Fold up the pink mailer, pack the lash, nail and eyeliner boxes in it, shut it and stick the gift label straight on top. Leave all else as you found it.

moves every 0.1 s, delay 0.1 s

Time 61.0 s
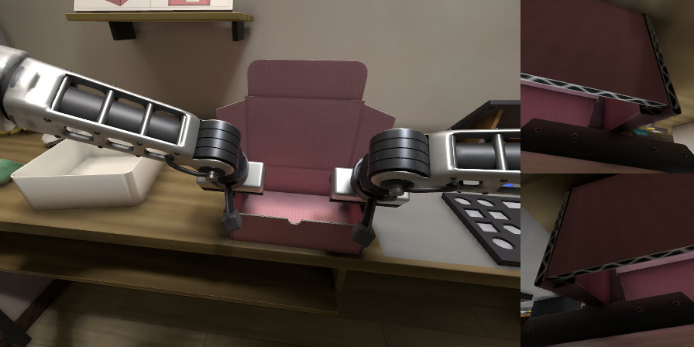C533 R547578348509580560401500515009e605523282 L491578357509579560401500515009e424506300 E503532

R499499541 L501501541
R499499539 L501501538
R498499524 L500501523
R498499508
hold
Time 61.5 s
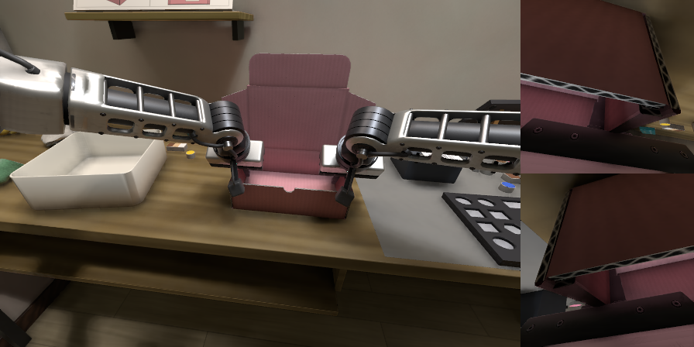C533 R547578367509580560401500515009e597525288 L491578376509579561401500515009e430512304 E503532

hold
R499500500501500500521 L501501499499500500521
hold
hold
L499502500
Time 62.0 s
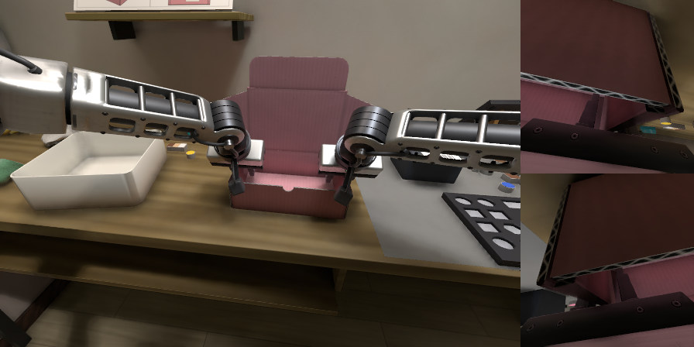C533 R547578368509579561401500515030e597525289 L492578376509579561401500515030e430512304 E503532

R500497499 L499498499
R499483493 L498484493
R498467487 L498467487e492478490
R498459483 L498459483
R501462482499501500540 L494462484500499500540
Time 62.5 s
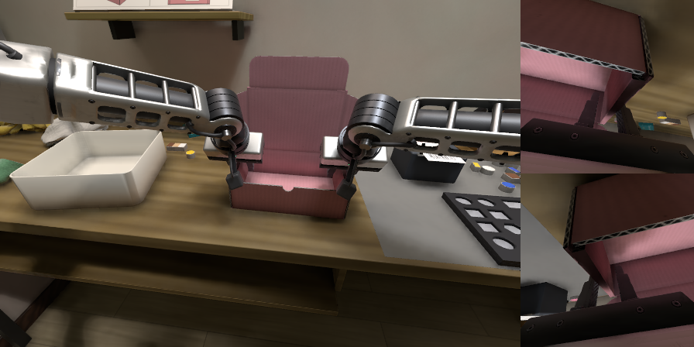C533 R546571365509579561401500515030e598521287 L491571373509579561401500515030e428508302 E503532

R514475481497506502500 L476474491499493500540
R528487479495513503500 L457485498498487500540
R535494478494516504500 L449491502498485499512
R535494477494516504500e517495482 L448492501498484499500
R535494476493516504500e516495481 L448492501497484500500e480496487
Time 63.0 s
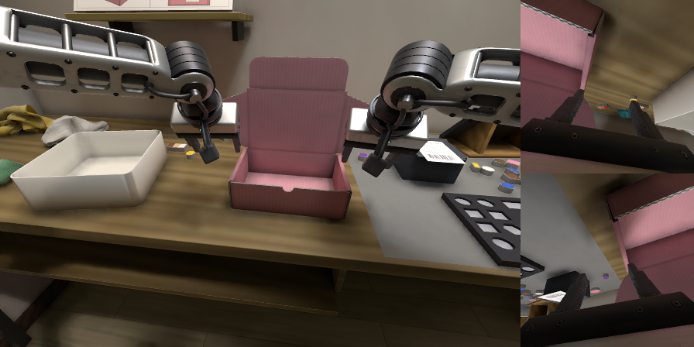C533 R556558353515583554405497531070e605516280 L475558369500580560400501499078e417501295 E503532

R536494477493516504500 L448491501497484500500e482496487
R536494477494516504500 L448491501498484500500e482499488
R535494477494516504500 L448491501498485500500e483500488
R535494477493516504500 L447492501497485500500
R536494477493516503500 L451492501498485500500
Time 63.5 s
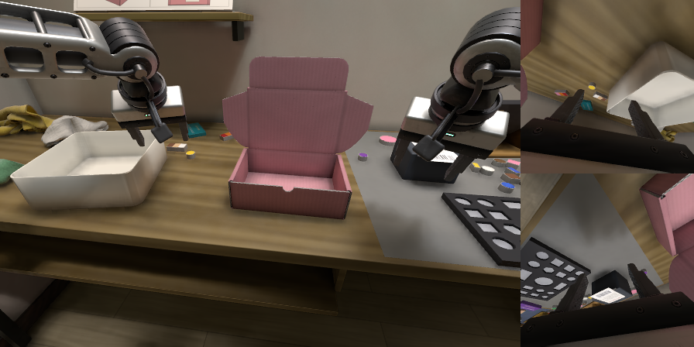C533 R576555340522590538419495558070e614515269 L446553370484583554405501470078e406500288 E503532

R535494477494516503500 L471495501499491500500
R535494477494516504500 L491498500
R536494478493516504500
R533494479494515503500
R520497487496509502500
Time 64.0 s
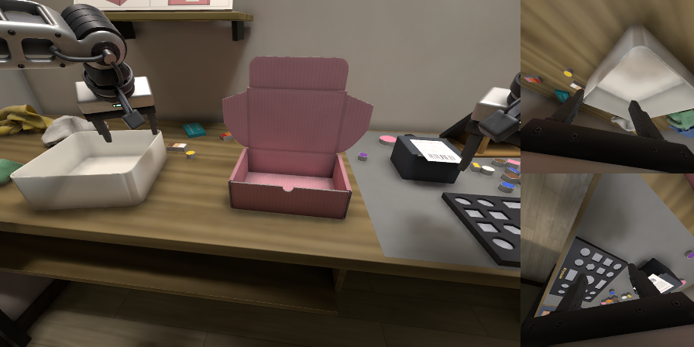C533 R595551327524595520441498581070e621517258 L433550370477584549410500457078e403501285 E503532

hold
R500500500
hold
hold
hold
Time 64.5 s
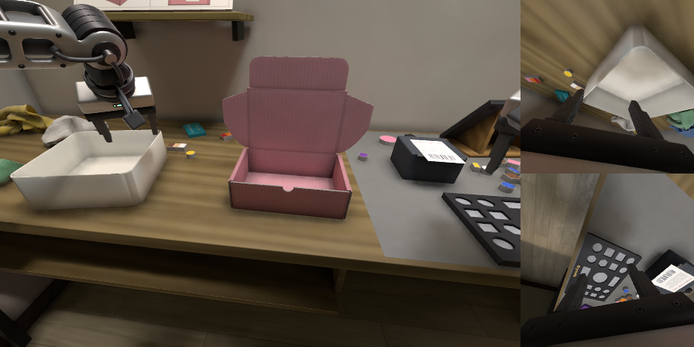C533 R600550324523596514447500585070e623518256 L433551370477584549410500457078e403501285 E503532

hold
L500499500
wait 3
B503500500
B514500500
B528500500
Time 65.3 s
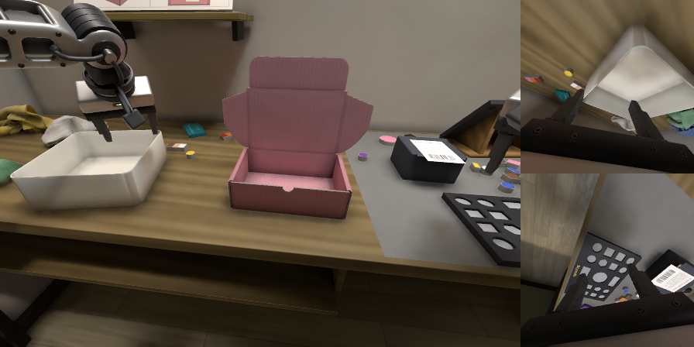C533 R600550324523596515447500585070e622518256 L433550370477584549410500457078e403501285 E503532

B541500500
B551500499
B557500499
B559500500
B556500500
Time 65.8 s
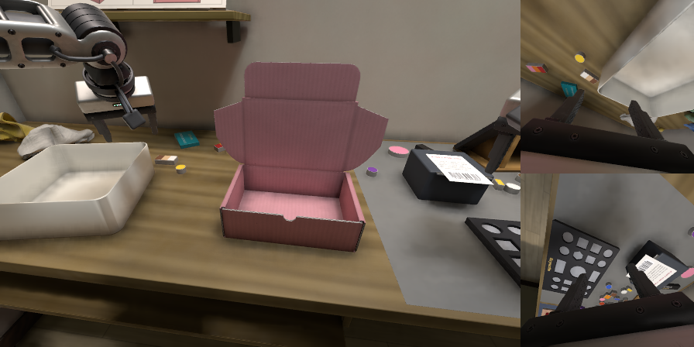C533 R600550324523596515447500585070e622518256 L433550370477584549410500457078e403501285 E503532

B549500499
B539500499
B526500500
B511500500
hold
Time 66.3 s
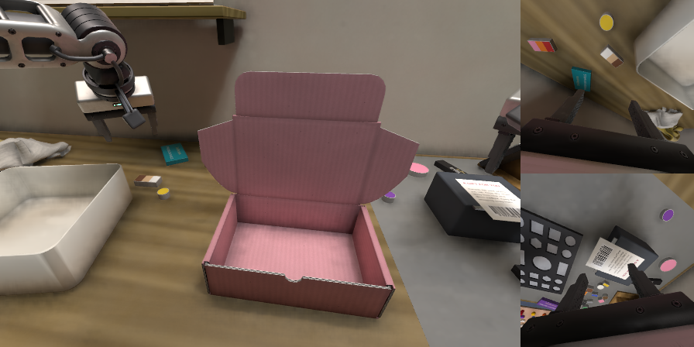C533 R600551324523596514447500585070e622518256 L433551370477584549410500457078e403501285 E503532

hold
hold
hold
hold
L503508516
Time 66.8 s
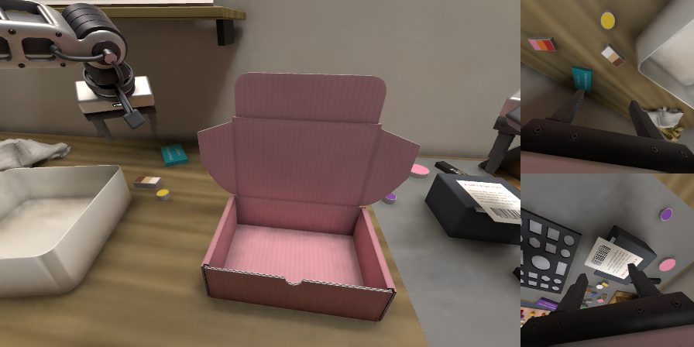C533 R600550324523596514447500585070e622518256 L433550370477584549410500457078e403501285 E503532

L506516533501499500500
L508521540501499501500
L507520539
L507519538501500501500
L507519538502499501500
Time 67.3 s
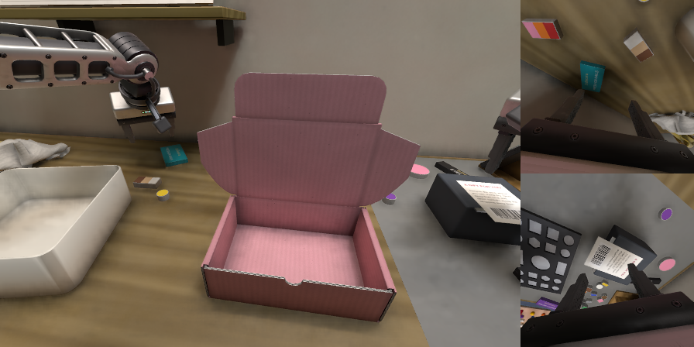C533 R600550324523596515447500585070e622518256 L436559388476583550410500456078e414507296 E503532

L507518538
L507517536
L505512523
L502505508501500501500
hold
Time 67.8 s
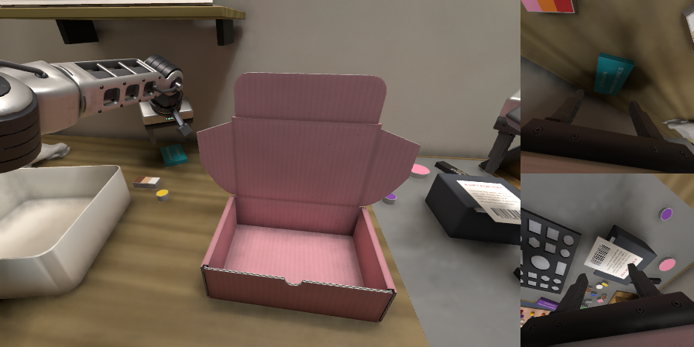C533 R600550324523596514447500585070e622518256 L439567404474582550411500455078e433520306 E503532

hold
L500515502500501500496
L500529502
L499533501
L500527500
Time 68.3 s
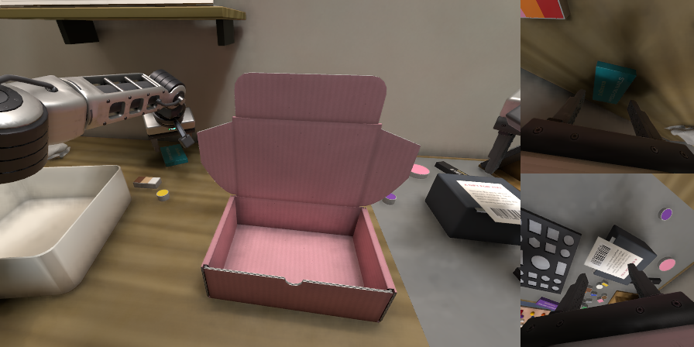C533 R600550324523596514447500585070e623518256 L439575404474582551410500456074e433523307 E503532

L500516500
hold
hold
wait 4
L500500499
hold
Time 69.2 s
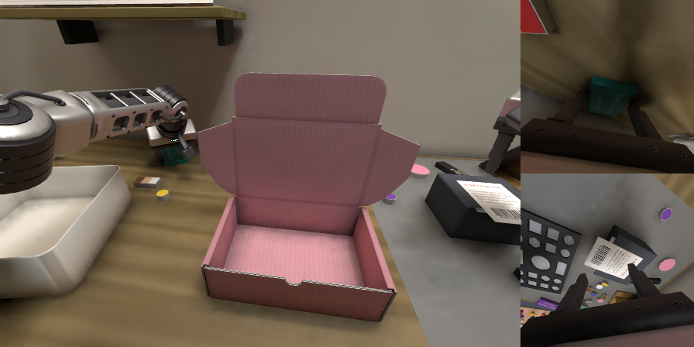C533 R600550324523596515447500585070e622518256 L439581404474582551410500456074e433527308 E503532

hold
hold
L500500500500500500497
hold
L500500500500500500497
hold
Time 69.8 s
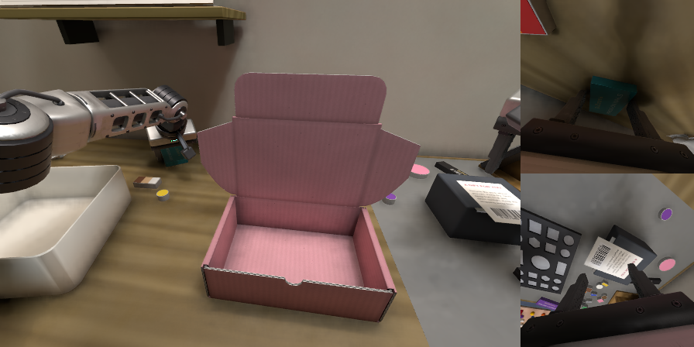C533 R600550324523596515447500585070e622518256 L439581404474582551410500456071e433526308 E503532

L500500500500500500497
hold
L500500500500500500497
hold
L500500500500500500497
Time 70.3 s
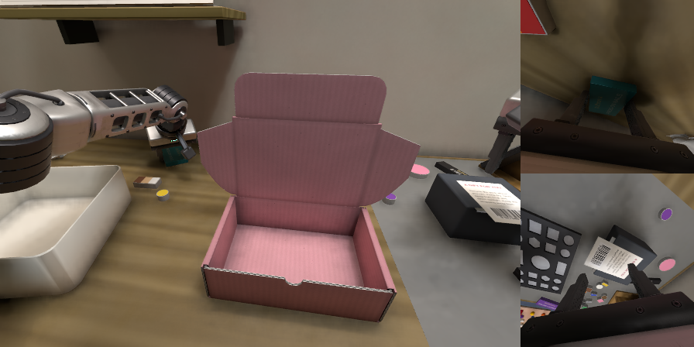C533 R600550324523596515447500585070e622518256 L439581404474582551410500456062e433526308 E503532

hold
hold
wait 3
R510502496502508502500 L500481500
R519504493503515503500 L500465498
R520504492503515503500 L502470486500502500500
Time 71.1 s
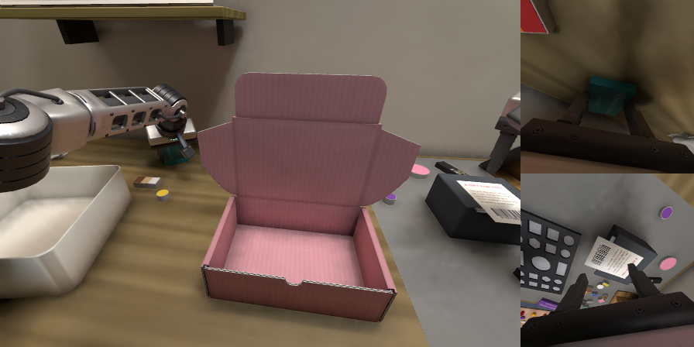C533 R602551323523596514451499587070e623519255 L439578404474582551410500456060e433525307 E503532

R516503494502512503500 L504488474500504500500e468472485
R514502494502511503500 L504495468500504500500
R518503493503513503500 L506494460500505500500
R522504492503516503500 L507493452500506500500e460483476
R523504491503518503500 L508492447500507499500e460489474
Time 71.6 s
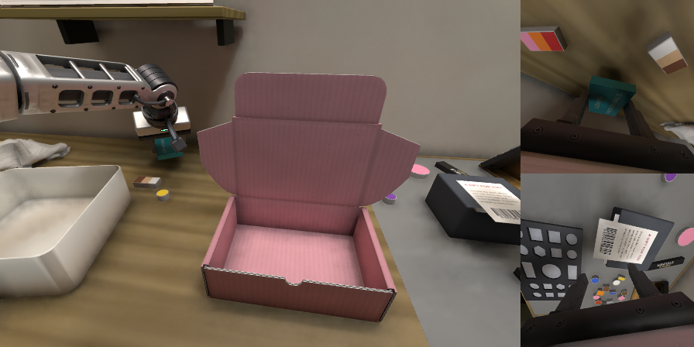C533 R612553319521597514476491597070e626522248 L441569390478582553408500462060e417511299 E503532

R523504491504518504500 L509491447499507499500
R523504491504518504500 L508491447499507500500
R523504491503518504500 L508491447500507500500
R523505491503518504500 L508492447499507500500
R524505491504518503500 L509492447499508500500
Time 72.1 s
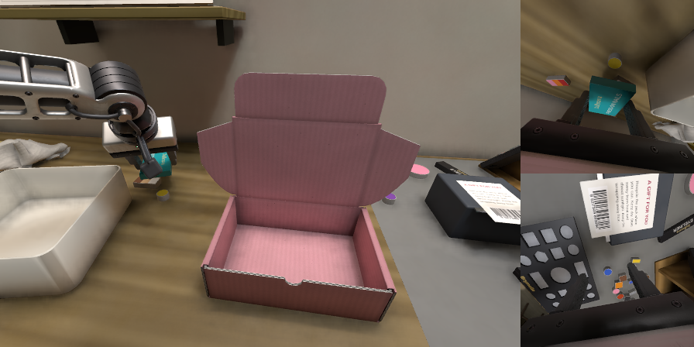C533 R625555314518597513511485598070e629526241 L445564361486582556403500475060e399506285 E503532

R524504492504518503500 L509492446499508500500e481497475
R523504492504518504500 L508492446500507500500
R523504491504518504500 L512492448500507500500
R523504491503518504500 L518493451499507500500
R524504491503518504500 L530494461499507500500e511483501
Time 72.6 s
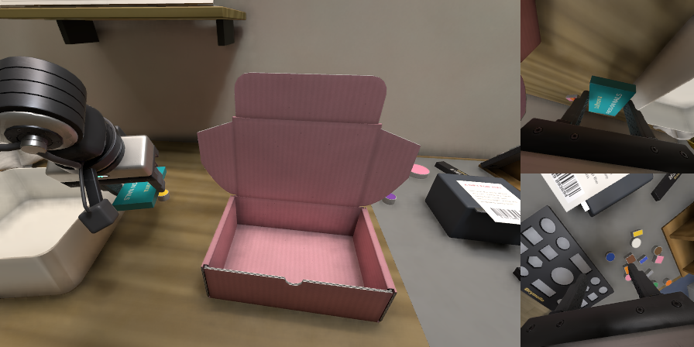C533 R638557309516598515545480587070e630530234 L451560331494581558401501489060e388505272 E503532

R524505491504518504500 L543496474499507501500
R524505491504518503500 L552498484499507501500
R523505491503517503500 L555500490499507500500
R523505491503517504500 L555500494500508499500e548480525
R524505492504518504500 L555500494500508499500e549484521
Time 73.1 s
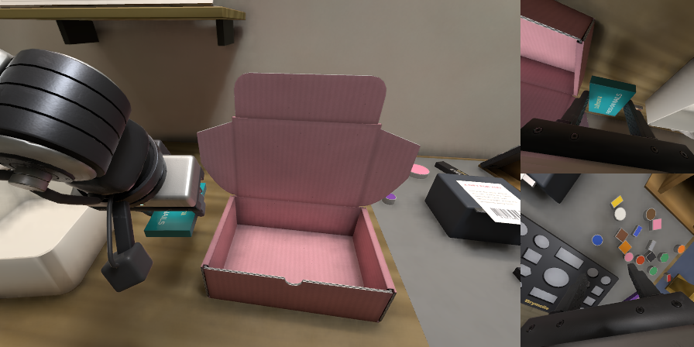C533 R651560304514598516573479565070e630533229 L474558317501582557400499502060e404494280 E503532

R523504492504518504500 L555500494500507500500e550488519
R523504491503518504500 L554500494500507500500e549492515
R516503494502513502500 L538500495500506499500e533496509
R506501497 L515500498
hold
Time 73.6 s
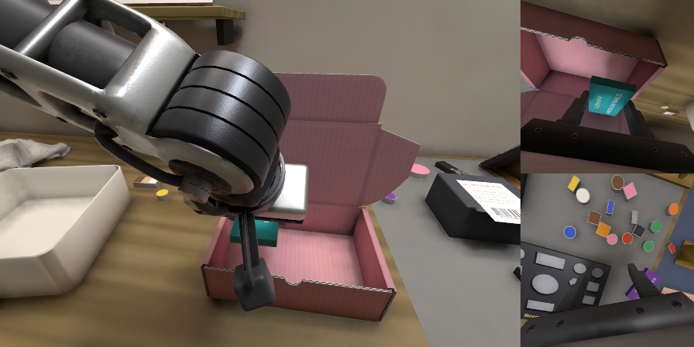C533 R662562300512598518591482538070e630534227 L501558314508582557401499515060e429487289 E503532

hold
hold
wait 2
R501500500 L500500500
hold
R500500500
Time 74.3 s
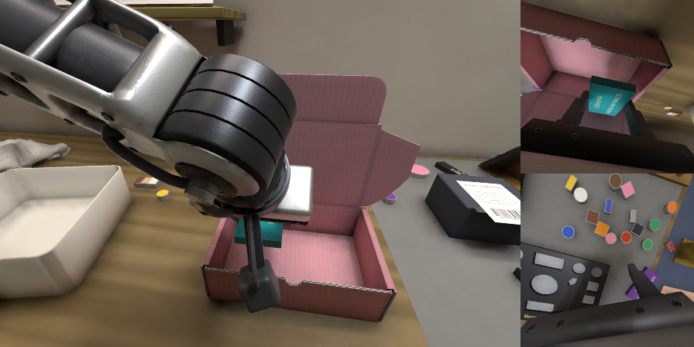C533 R663562299513598518591481537070e631534227 L502558314509582557401500516060e430488289 E503532

hold
hold
R510502496502508502500 L503519503
R520504492504516504500 L505538506
R524505491504518504500 L505546504
R524504491503518504500 L502543501
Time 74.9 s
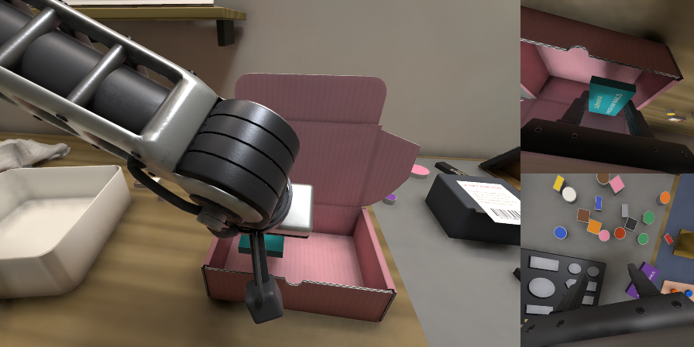C533 R667563298512597519595483526070e630534226 L503566315509582557401500515060e433491293 E503532

R524504491503518504500 L500530500
R523505491504518504500 L500516500
R523504491504518503500 L500506499
R524504491503518503500 L499502499500500500507
R523504492503518504500
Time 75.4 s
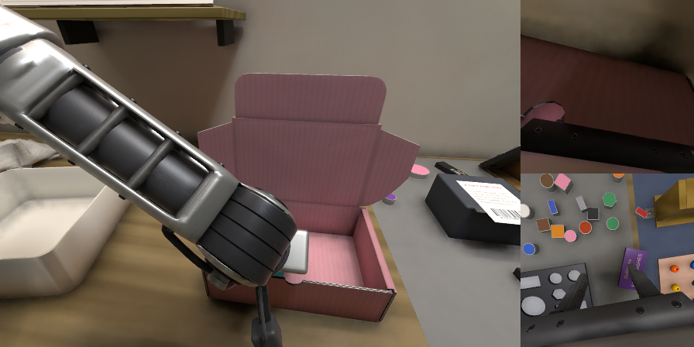C533 R680566292511597522599490490070e631534227 L503580315509582557401500516060e438498299 E503532

R523504491504518504500 L500497500
R524504491504518503500 L500479499e494486490
R522504492503516503500 L500458498e486476482
R513503495502510502500 L499449497e483476479
R504501498 L499453497
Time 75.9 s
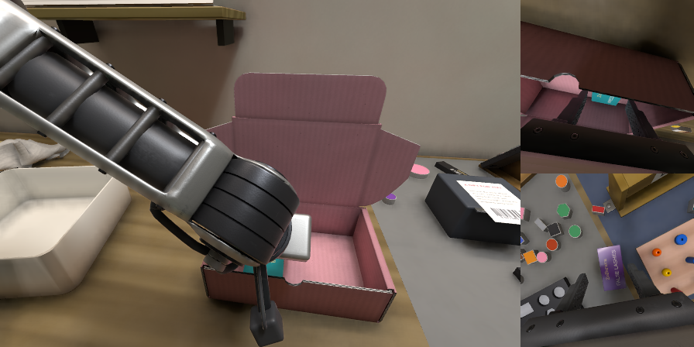C533 R693568288512596525591500458070e630532232 L503571315509582557401500516067e435492295 E503532

L500471498
hold
hold
hold
hold
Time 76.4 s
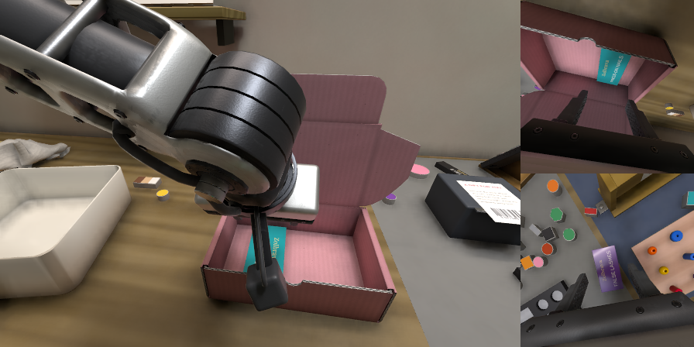C533 R694568287512596525589500455070e630532232 L503558314509582557401500516067e431487290 E503532

hold
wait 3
R499515499500500500495
R499529499
R499532499
R499527500
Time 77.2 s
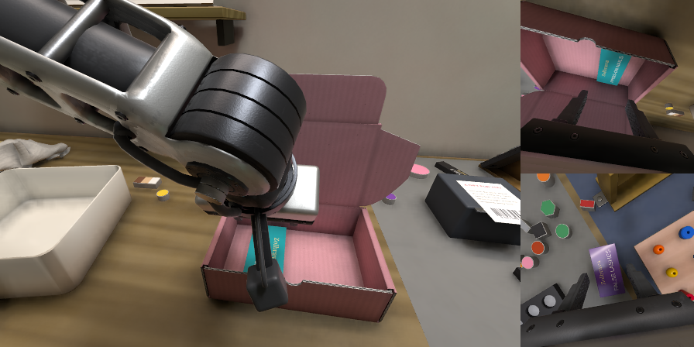C533 R694576287512596525589500455065e630534230 L503558314509582557401500516067e431487290 E503532

R500516500
hold
hold
hold
R500500499500500500497
R500500500500500500496
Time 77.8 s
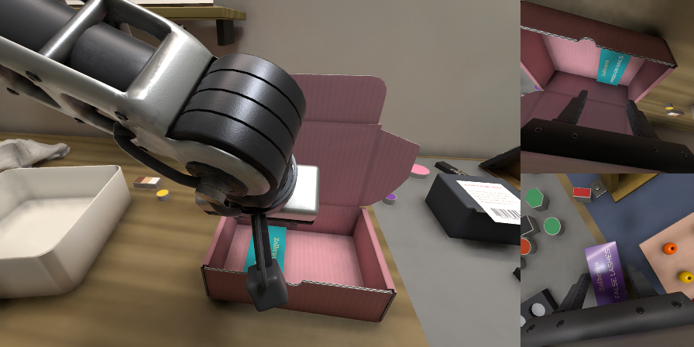C533 R693582287512596525589500455065e631535228 L503558314509582557401500516067e431487290 E503532

hold
R500500500500500500497
hold
R500500500500500500497
hold
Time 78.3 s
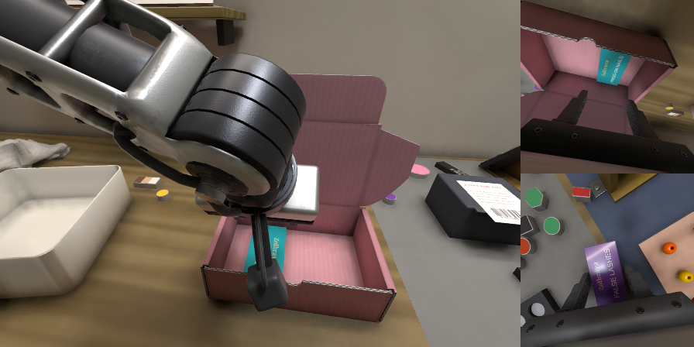C533 R694582287512596525589500455058e631535228 L503558314509582557401500516067e431487290 E503532

R500500500500500500497
hold
R500500500500500500497
hold
hold
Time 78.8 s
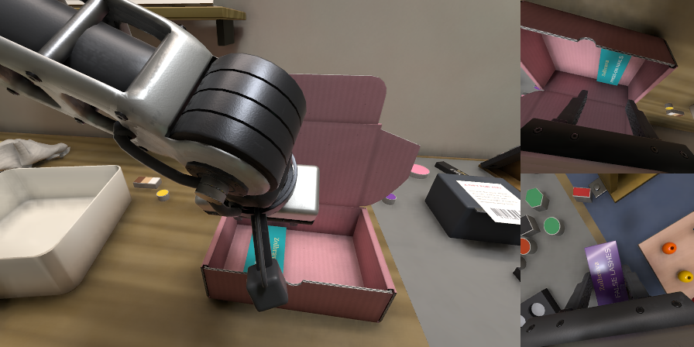C533 R694582287512596525589500455050e631535228 L503558314509582557401500516067e431487290 E503532

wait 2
R500481500 L488497502496493498500
R496465501500499500500 L477494503493486495500
R477469503500493500500 L472493503492484494500
R459483505500487500500 L473493502492484494500
R451489505500484500500 L473493503492484494500
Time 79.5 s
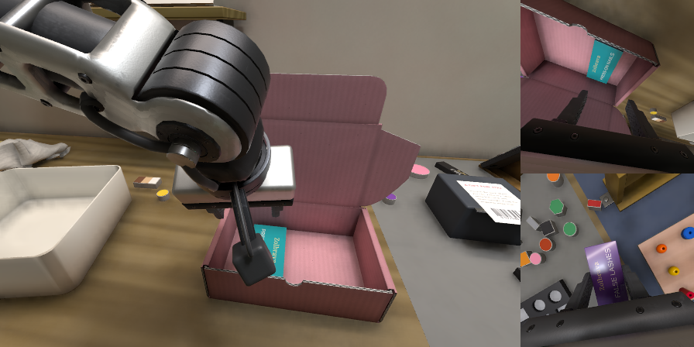C533 R689571287511596526591500459050e631534227 L495556315505586551400507499067e423489288 E503532

R449489506500483500500 L473493503492484495500
R449490507500483501500 L473493503492484495500e477504489
R449490507499483501500 L473493503492484494500
R448489506500483501500 L473493503492484494500
R448490506500484501500e498505495 L473493504493484495500
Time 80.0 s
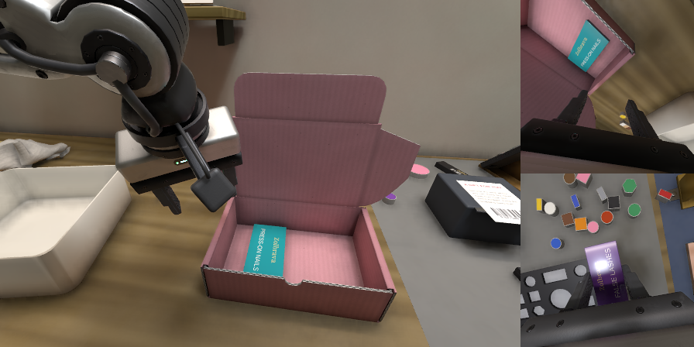C533 R662565291504596527599499489050e630538216 L480552317502593538407515467067e409492283 E503532

R448490506500484501500e500504500 L473493503493484495500
R448490507500483501500 L473493503492484494500
R448490507500483501500 L473493503492485494500
R448489507499483501500 L474493504492485495500
R449490507499483501500 L475493508492484495500
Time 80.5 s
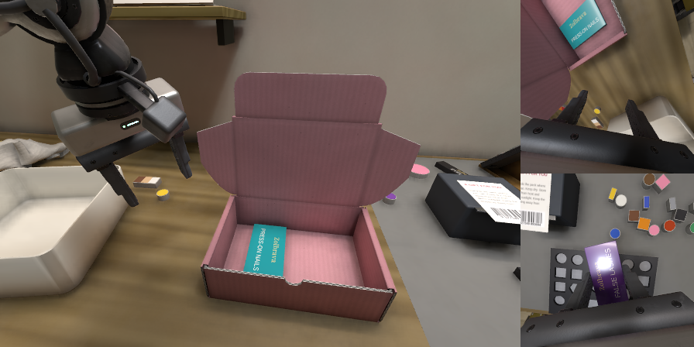C533 R634559295495596528598499520050e630538215 L465548318503597524423518438067e397498277 E503532

R449491507500484501500 L476493512492484495500e491505494
R449493506500484500500 L482495518492484494500e498502499
R448494507500483500500 L489496523492484494500
R448498507500484501500 L496498526492484495500
R449501507500484501500 L501499528493484495500
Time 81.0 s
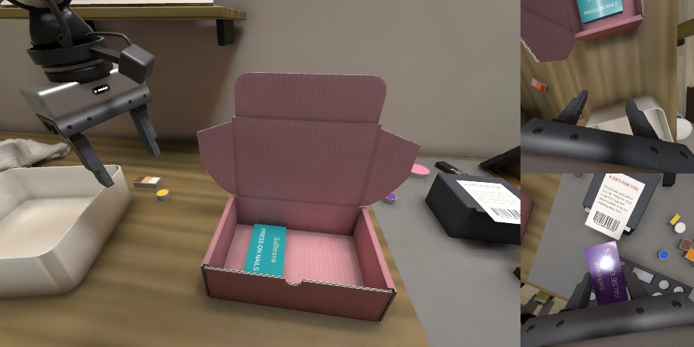C533 R606554298487596524587499550050e630535224 L454544326509599510448513416067e394500276 E503532

R449503506500484501500 L504500528493484495500
R449503506500484501500e496487528 L505500528493484494500
R449503507500483500500e495484531 L505500527493484494500
R449502507500483500500 L505500525493486495500
R449503507500484501500 L504501516496492497500
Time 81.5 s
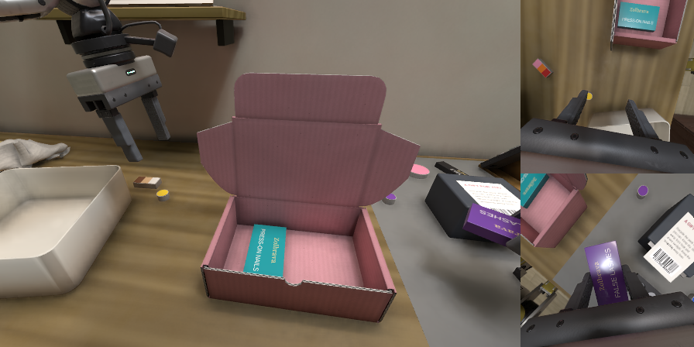C533 R577556302480596519567499574050e629528239 L456544342518598499477503403067e403501286 E503532

R448503506500484501500 L502500505499497499500
R448503506500484501500
R449503507500484501500e479486540
R449503507500484500500
R449502506501484500500
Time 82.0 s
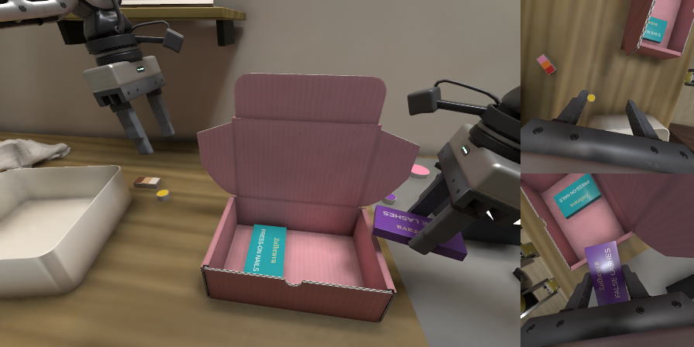C533 R549558306475596511541500591050e621521261 L457544346520598497485500401067e406502288 E503532

R449503507501484501500
R453503506500485501500
R471501503500491500500
R491500501
hold
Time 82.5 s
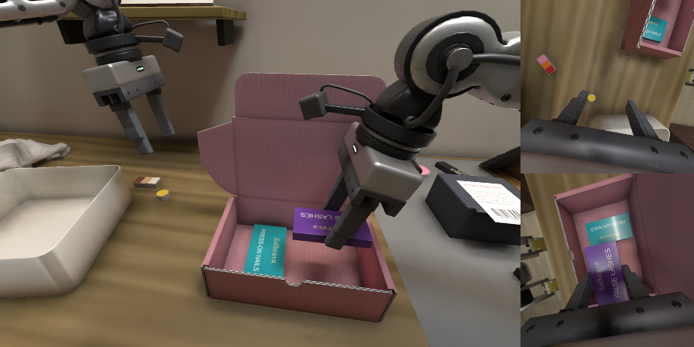C533 R524559309473596504516500599050e605517280 L457544346520598497485500401067e406502288 E503532

R501500500500500501500
R500500500
R500503501
R501519503e502505500
R502537505
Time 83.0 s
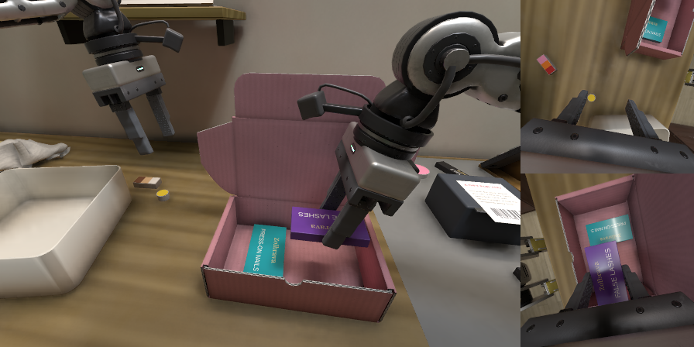C533 R524559310473596504515500599050e605517280 L457544346520598497484500401067e406502288 E503532

R502544504
R501543501
R500530500
R500516500
R500506500
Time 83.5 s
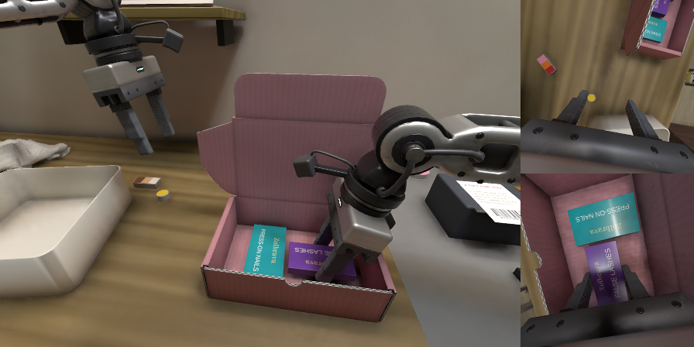C533 R524580311473596504515500599050e606526281 L457544346520598497485500401067e406502288 E503532

R500502500500500500507
hold
hold
hold
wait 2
R500478499
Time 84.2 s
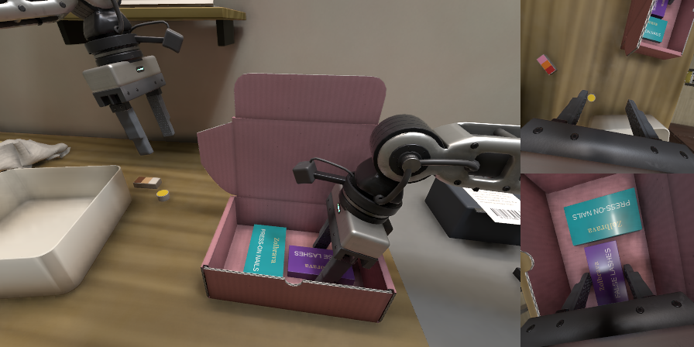C533 R525581311473596504515500599057e606527282 L457544346520598497485500401067e406502288 E503532

R499456497
R499449496e497474496
R502453496500501500500
R521467492503504501500
R541482488506508502500
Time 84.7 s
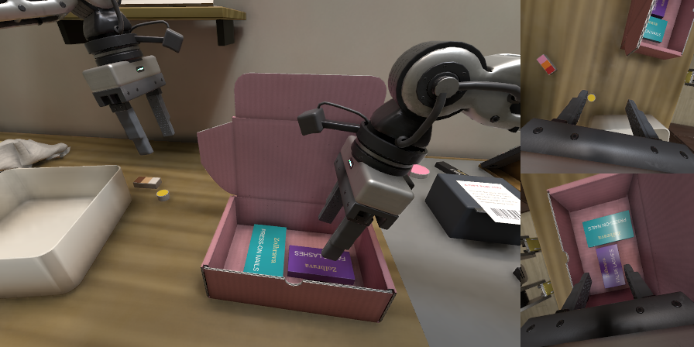C533 R525561309473596505516500599057e606517280 L457544346520598497485500401067e406502288 E503532

R552491491508512503500
R554494497508513503500
R553496506508513504500
R552497513507514505500
R550494521505514505500
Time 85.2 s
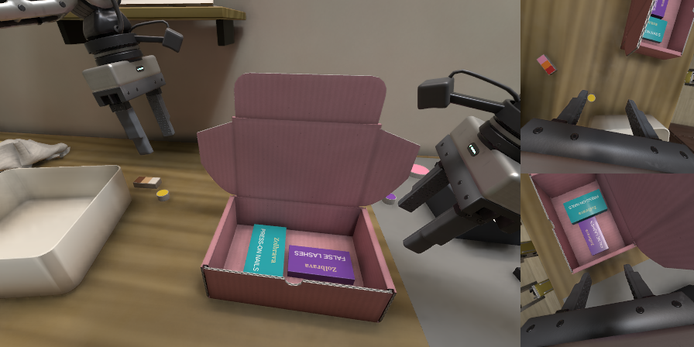C533 R551555307470592524537488592057e625524254 L457544346520598497484500401067e406502288 E503532

R547491527504514506500
R542492533503514505500
R538494538502513502500e499498503
R536496541501512499500e496493513
R536498542501512496500
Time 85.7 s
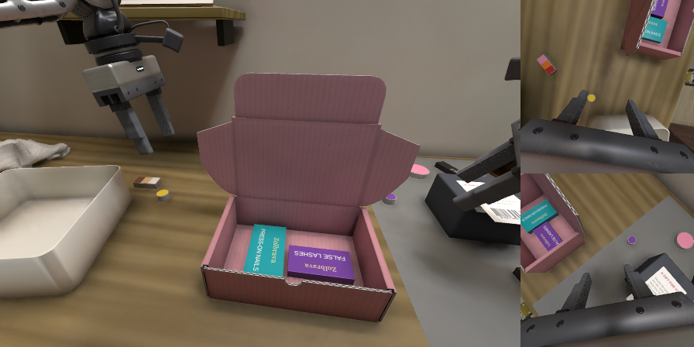C533 R576551322470587539561486578057e628528244 L457544346520598497485500401067e406502288 E503532

R537502541501512495500
R538504539501513496500
R538505539501515498500
R537506540502516501500
R536509541501515504500
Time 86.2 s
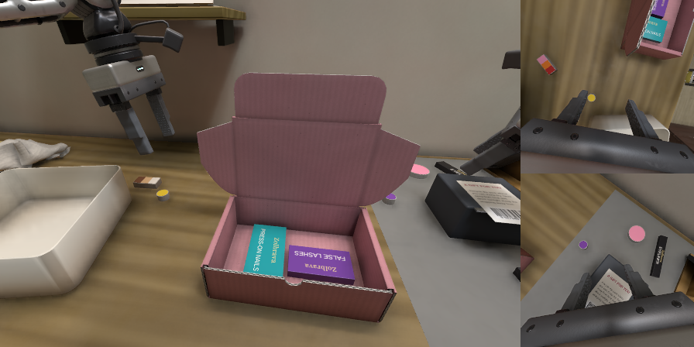C533 R595552342484588545575482563057e625526254 L457544346520598497485500401067e406502288 E503532

R536513540500515505500
R536518538498515504500
R535521536496514501500
R530521530495513498500
R525520525495511497500
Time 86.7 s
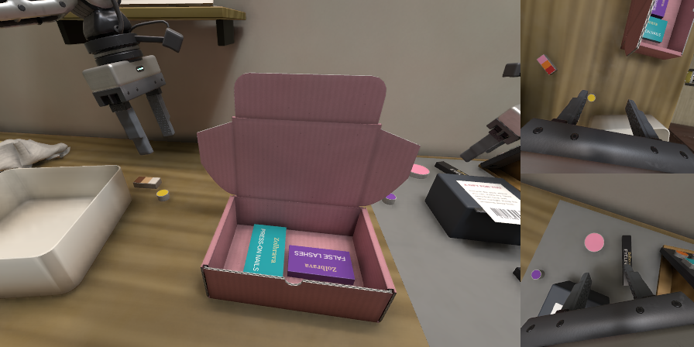C533 R618560365492589546592489537057e617526269 L457544346520598497485500401067e406502288 E503532

R522517520496509497500 L500500500
R512510512498505497500
hold
R499500501
hold
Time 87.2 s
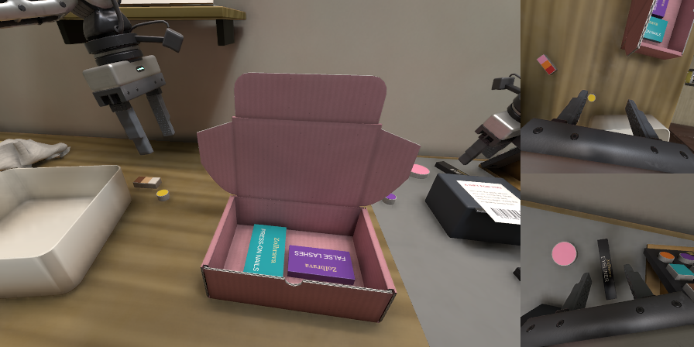C533 R628567373501591541596487526057e606527282 L457544346520598497485500401067e406502288 E503532

hold
R500502501500501500480
R501514501500504500500
R501528502500506500500
R501532501
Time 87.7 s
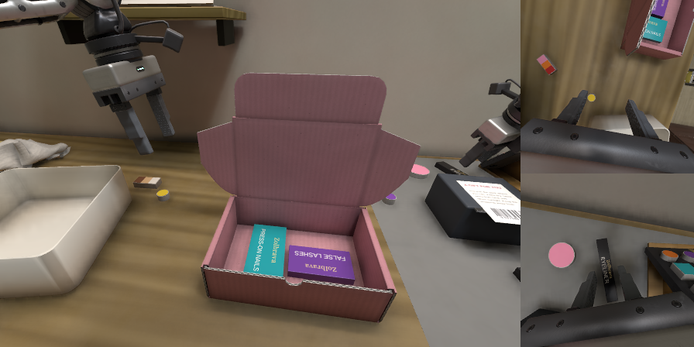C533 R628571373503591541597487522037e606528282 L457544346520598497484500401067e406502288 E503532

R500527501
R499515500
R499505500
hold
hold
R500500500500501500497
